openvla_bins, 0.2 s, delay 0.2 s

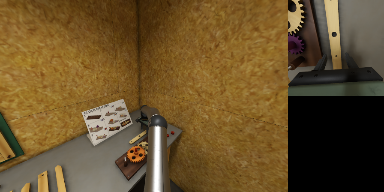R 8 328 930, 0 94 34, -71 -24 66, 58. Base. Camera 670, 0 -94 -34

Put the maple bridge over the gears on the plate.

128 131 129 128 128 128 135 128 128 128
